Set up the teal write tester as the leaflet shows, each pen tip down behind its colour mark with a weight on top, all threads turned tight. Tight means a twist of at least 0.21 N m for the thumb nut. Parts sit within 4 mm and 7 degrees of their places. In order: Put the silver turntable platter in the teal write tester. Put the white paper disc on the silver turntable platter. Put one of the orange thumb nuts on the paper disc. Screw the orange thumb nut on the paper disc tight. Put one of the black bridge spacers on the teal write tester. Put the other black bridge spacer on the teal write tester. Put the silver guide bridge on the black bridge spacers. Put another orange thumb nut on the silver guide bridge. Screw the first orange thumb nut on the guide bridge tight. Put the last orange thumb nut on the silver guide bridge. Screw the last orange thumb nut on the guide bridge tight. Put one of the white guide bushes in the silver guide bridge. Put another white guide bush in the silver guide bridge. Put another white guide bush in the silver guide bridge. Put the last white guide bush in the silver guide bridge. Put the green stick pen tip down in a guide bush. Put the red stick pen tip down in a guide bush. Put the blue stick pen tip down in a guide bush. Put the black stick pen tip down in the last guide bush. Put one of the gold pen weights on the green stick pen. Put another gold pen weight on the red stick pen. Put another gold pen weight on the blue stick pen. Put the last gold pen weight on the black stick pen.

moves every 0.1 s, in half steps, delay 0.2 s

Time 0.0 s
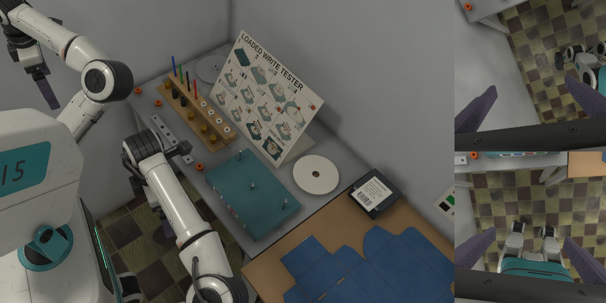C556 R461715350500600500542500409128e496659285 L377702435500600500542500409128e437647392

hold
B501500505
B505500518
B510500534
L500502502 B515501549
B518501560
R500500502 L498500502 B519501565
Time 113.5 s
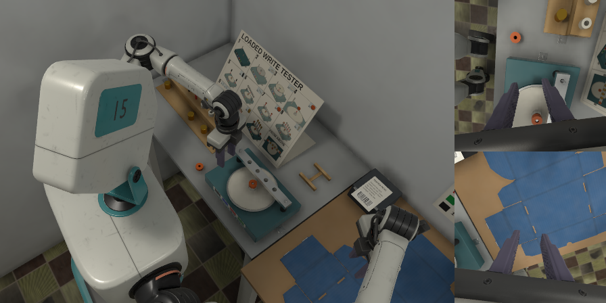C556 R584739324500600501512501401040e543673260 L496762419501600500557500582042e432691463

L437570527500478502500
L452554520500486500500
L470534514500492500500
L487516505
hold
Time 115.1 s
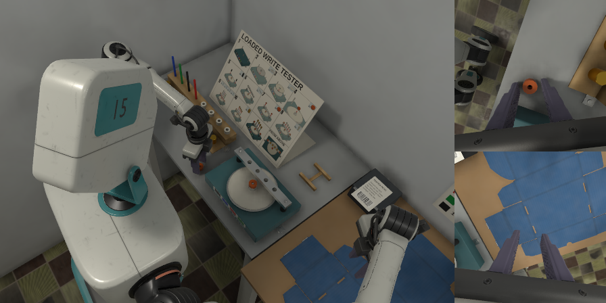C556 R584739324500600501512501401040e543673260 L479789427500600500539500592041e418702466

L500500500
L500500500502500500460
hold
L500500500
hold
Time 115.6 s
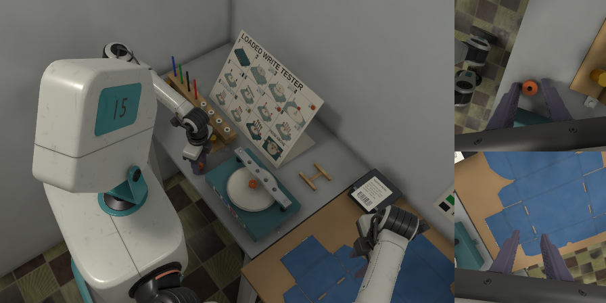C556 R584739324500600501512501401040e543673260 L479790427500600501539500592041e419702466

hold
hold
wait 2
L500490500
L500474500500498500500
L500446500500492500500
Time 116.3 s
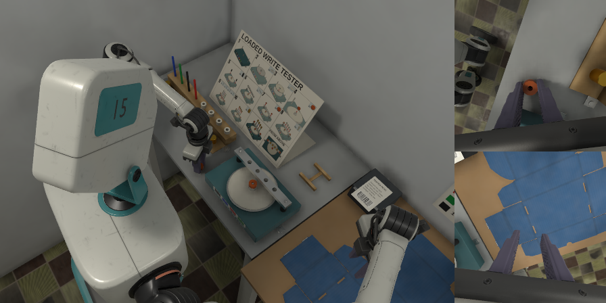C556 R584739324500600501512501401040e543673260 L479790427500600501539500592026e418701466

Re500500500 L507426495500484500500e498466502
L532428478500474500500e531464497
L558442460500466500500
L577456450500464502500
L585466443500464500500
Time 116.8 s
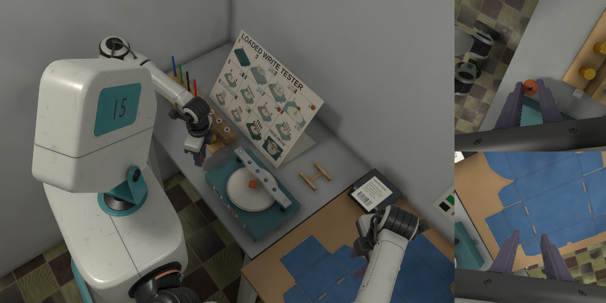C556 R583739324500600501512501401040e543673260 L483774424500600500525499597026e425694465

L587472442500464500500
L588472440500466498500
L587472442500466498500
L587470442498466498500e580480446
L587470442498466498500
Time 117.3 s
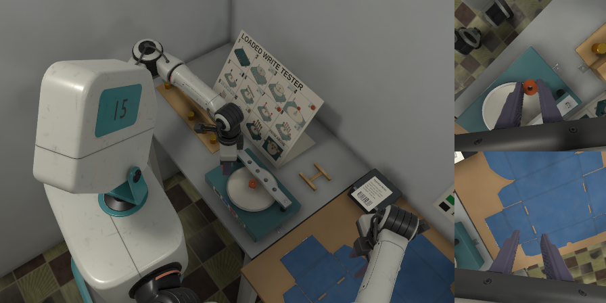C556 R584739324500600501512500401040e543673260 L506765408499600501491499600026e452691454

L587472442500464498500
L587472442500464498500
L587470442500466498500
L585472443500468498500
L578474448500470498500
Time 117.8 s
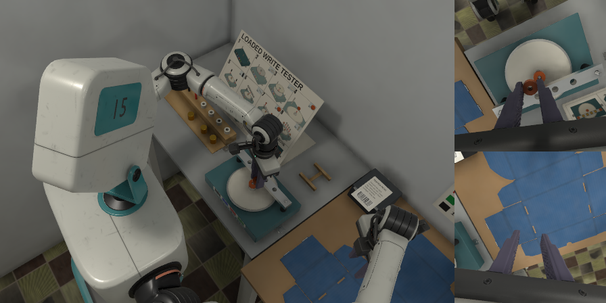C556 R584739324500600500512500401040e543673260 L530757392499600500458499591026e473687434

L558482462500478498500
L538488478500486498500
L518494492
L504498499500498498500
hold
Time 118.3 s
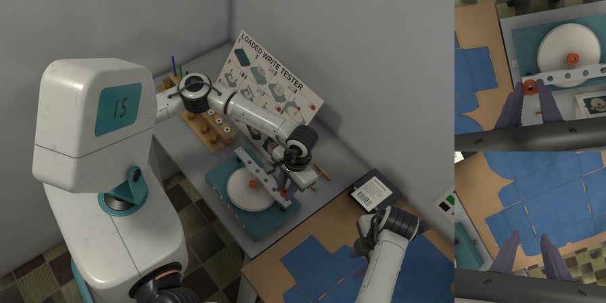C556 R584739324500600501512501401040e543673260 L546751381499600500440499580026e481685418

hold
L503510503
L507522506
L509536506
L509544506
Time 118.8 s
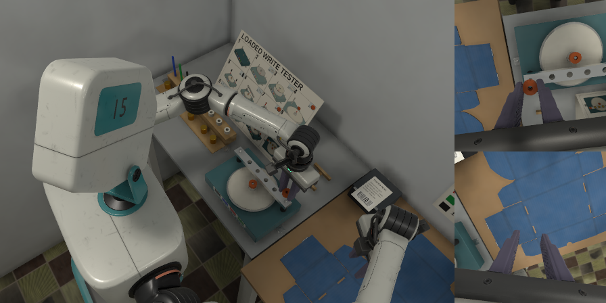C556 R584739324500600501512501401040e543673260 L546753382499600500440499580026e482687418

L505544503
L502536502
L500524500
L500514500
L500506500
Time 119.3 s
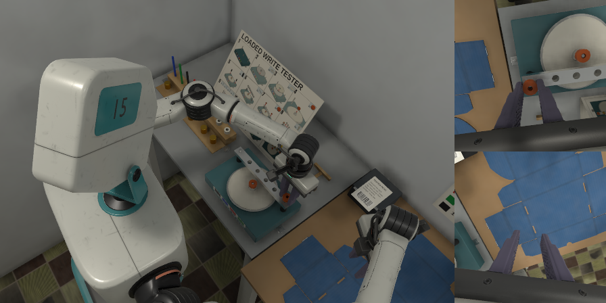C556 R584739324500600501512501401040e543673260 L548763383499600500440499580025e482692418

hold
hold
L502502502500544500500
L502502502500586500500
L502502502500602500500
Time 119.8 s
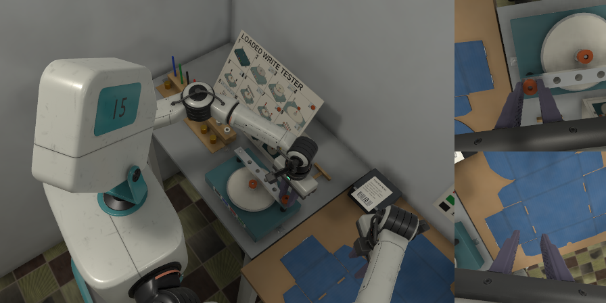C556 R583739324500600501512501401040e543673260 L548764383500600500443500582025e482692418

L502504502500604500500
L502504502500604500500
L502504502500604500500
L502504502500606500500
L502504502500606500500
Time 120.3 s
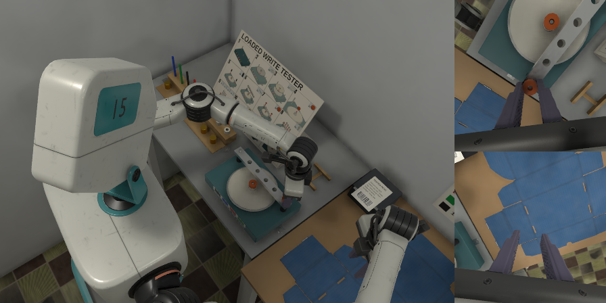C556 R583739324500600501512501401040e543673260 L548764382500600500534500594025e482693418

L501504504500604500500
L501504504500604500500
L501504504500604500500
L501504504500604500500
L501504504500606500500
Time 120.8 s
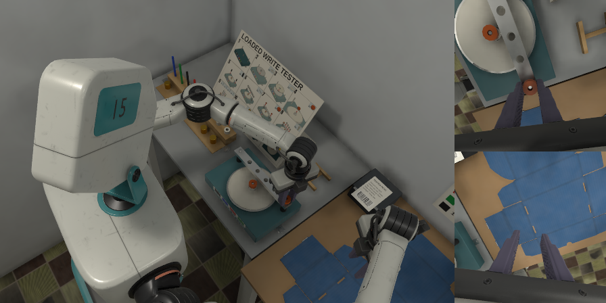C556 R583739324500600501512501401040e543673260 L548764382500600500597500523025e482694419

L503504505500606500500
L503504503500604500500
L503504503500604500500
L503504503500604500500
L503504503500604500500
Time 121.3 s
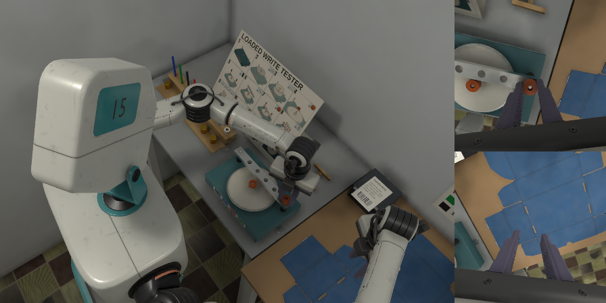C556 R583739324500600501512501401040e543673260 L547764382500600500574500432025e482695419

L503504503500604500500
L503504503500598500500
L503504503500562498500
L503504503500522498500
hold
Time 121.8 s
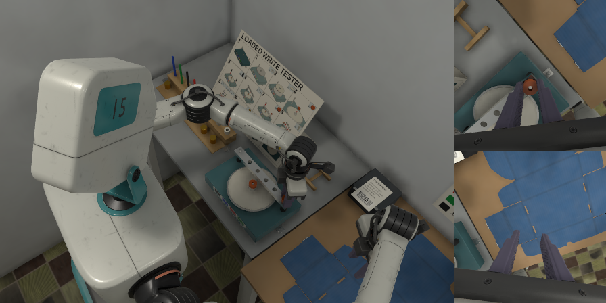C556 R583739324500600501512501401040e543673260 L547764383500600500491500400025e482695419

hold
L503504503500500500510
hold
hold
L502502500
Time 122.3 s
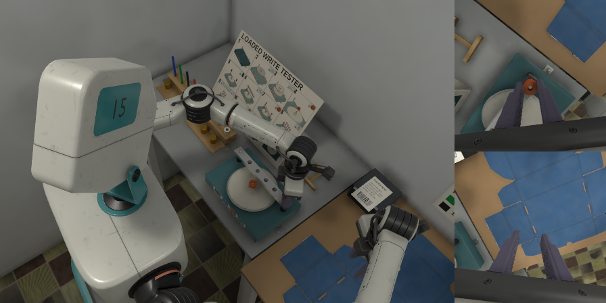C556 R583739324500600501512501401040e543673260 L548765383500600500487500401035e482696419

hold
L498496498
L498498500500476500500
L500498500500432500500
L500500500500400500500
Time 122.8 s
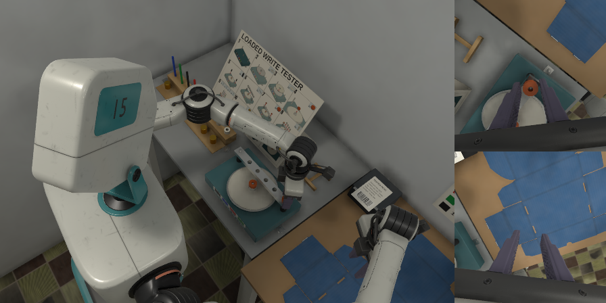C556 R584739324500600501512501401040e543673260 L548765383500600500494500400035e482696419

L500500500500390500500
L500500500500390500500
L500500500500390500500
L500500500500390500500
L500500500500390500500
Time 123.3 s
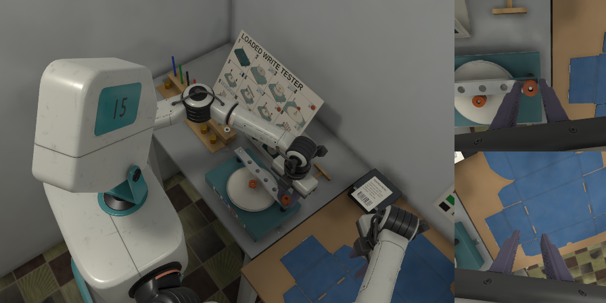C556 R584739324500600501512501401040e543673260 L548765383500600500580500441035e482695419

L500500500500390500500
L500500500500390500500
L500500500500390500500
L500500500500390500500
L500500500500390500500
